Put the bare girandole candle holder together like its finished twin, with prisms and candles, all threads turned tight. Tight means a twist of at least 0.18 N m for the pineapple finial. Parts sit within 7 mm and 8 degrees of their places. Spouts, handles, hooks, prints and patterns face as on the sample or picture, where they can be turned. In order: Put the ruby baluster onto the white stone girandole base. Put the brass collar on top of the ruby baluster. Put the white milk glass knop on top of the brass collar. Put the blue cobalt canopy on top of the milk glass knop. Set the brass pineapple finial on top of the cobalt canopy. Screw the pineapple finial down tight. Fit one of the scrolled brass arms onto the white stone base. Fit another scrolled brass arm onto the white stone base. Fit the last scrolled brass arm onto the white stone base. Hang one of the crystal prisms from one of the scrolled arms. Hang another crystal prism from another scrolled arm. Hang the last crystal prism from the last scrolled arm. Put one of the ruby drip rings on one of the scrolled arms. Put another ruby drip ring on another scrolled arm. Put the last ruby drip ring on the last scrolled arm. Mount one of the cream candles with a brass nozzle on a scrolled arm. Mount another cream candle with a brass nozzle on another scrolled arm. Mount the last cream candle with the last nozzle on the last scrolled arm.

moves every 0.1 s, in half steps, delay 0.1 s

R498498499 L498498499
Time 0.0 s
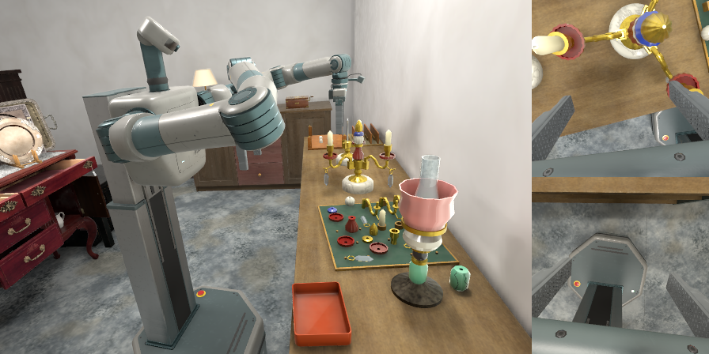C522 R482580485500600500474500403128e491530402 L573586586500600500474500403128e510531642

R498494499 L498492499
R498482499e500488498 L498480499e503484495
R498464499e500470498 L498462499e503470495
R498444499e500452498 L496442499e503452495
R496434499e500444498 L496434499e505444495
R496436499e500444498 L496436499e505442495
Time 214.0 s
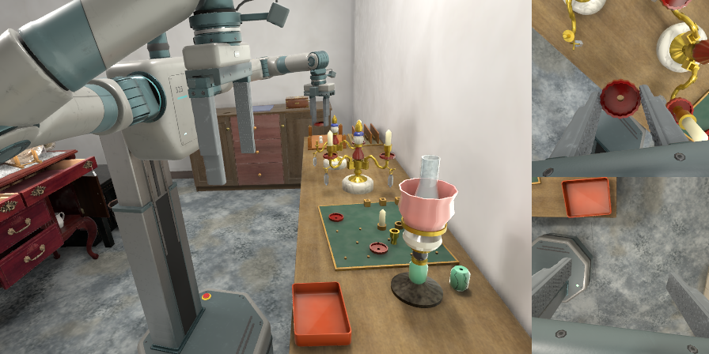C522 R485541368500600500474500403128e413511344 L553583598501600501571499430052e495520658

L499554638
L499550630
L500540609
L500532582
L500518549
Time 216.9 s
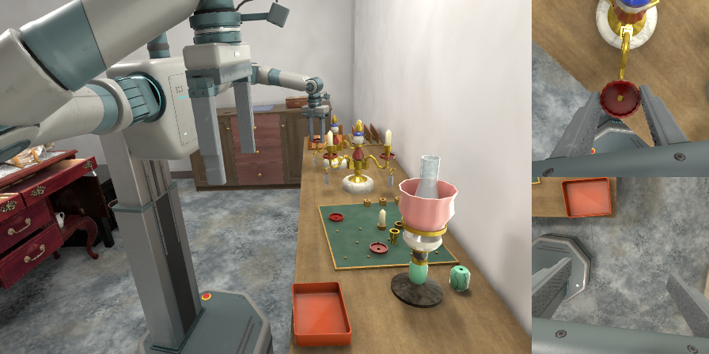C522 R485541368500600500474500403128e413511344 L554610627503600502573499431052e478525666

L498518500
L498508500
hold
hold
L498500500500500500512
hold
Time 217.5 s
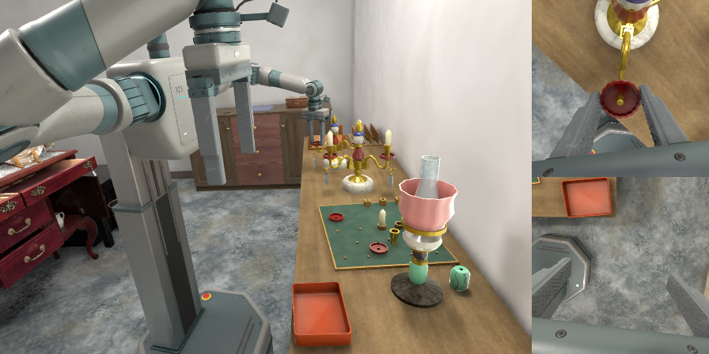C522 R485541368500600500474500403128e413511344 L554613627503600502573499431052e479525666

hold
hold
L498484499
L496458499
L499434480
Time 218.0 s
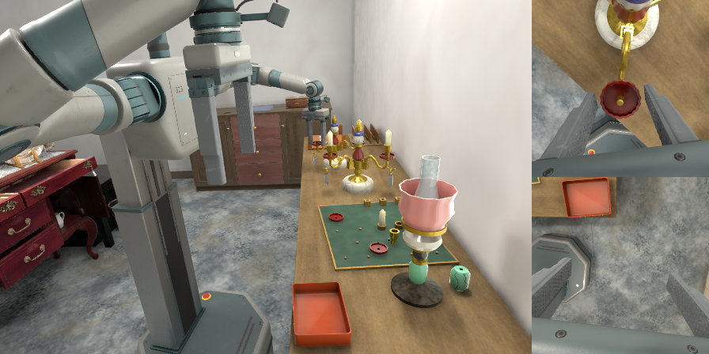C522 R485541368500600500474500403128e413511344 L554613627503600502573499431064e479525666

L502418448
L507416412
L510422384499502502500
L511426370499502502504
L511430361
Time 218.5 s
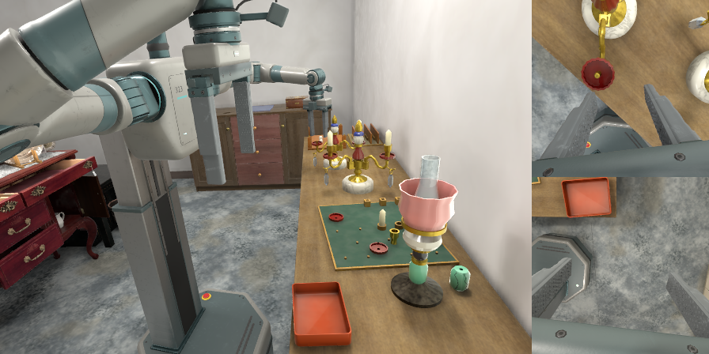C522 R485541368500600500474500403128e413511344 L555599615503600502572499431064e483524664

L511432359e598488445
Re500498500 L509432360e600482438
L509430360
L507428360
L505426363
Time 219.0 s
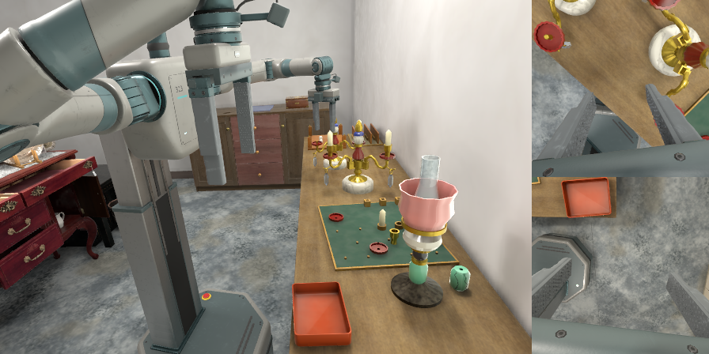C522 R485541368500600500474500403128e413511344 L558586588502600501572499431068e500522654

L503426361
L502436359e594466405
L505450354499502502500e595468394
L509478354
L513508355
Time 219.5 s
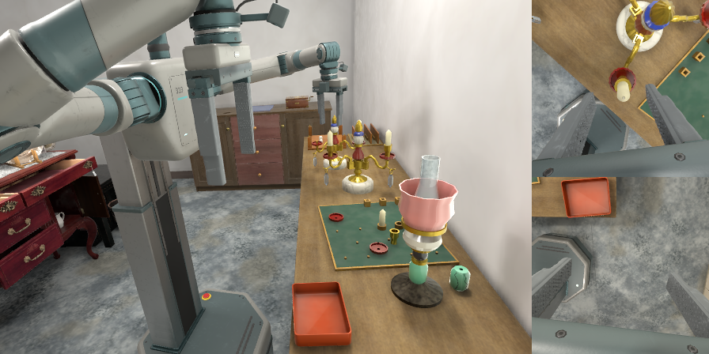C522 R485541368500600500474500403128e413512344 L559574564502600501572499431068e519517638

L515542360
L518564366
L517576370
L517582370
L516584372e551538382
